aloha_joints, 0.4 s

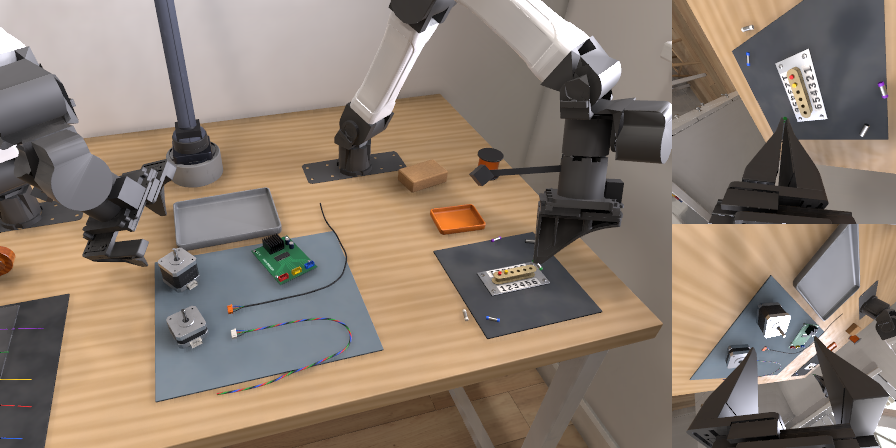R joints 31 8 105 54 56 -22, 293 -68 898, -12 58 -81, -81 41 42, 75. L joints -33 23 93 46 72 25, 433 460 859, 40 -10 -91, -74 55 -39, 3. Camera 878 38 1362, -74 20 -64, 26 96 0
[-0.576, 0.407, 1.627, 0.809, 1.265, 0.440, 0.05, 0.534, 0.145, 1.828, 0.938, 0.977, -0.386, 1.00]

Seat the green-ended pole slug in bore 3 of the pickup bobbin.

[-0.584, 0.417, 1.614, 0.910, 1.276, 0.682, 0.00, 0.534, 0.145, 1.828, 0.938, 0.977, -0.386, 1.00]
